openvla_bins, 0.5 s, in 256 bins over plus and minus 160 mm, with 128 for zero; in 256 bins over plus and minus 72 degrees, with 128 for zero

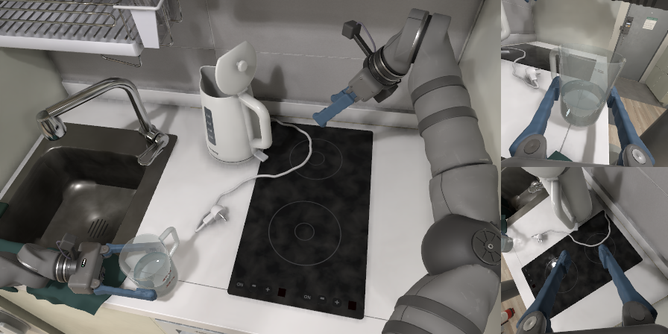R 170 -123 840, -40 31 86, 62 -61 50, 58. L -206 219 841, 100 5 2, -2 80 -60, 89. Camera 849, -9 -60 -79

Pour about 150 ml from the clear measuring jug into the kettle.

128 128 128 128 128 128 119 127 119 116 128 128 128 160
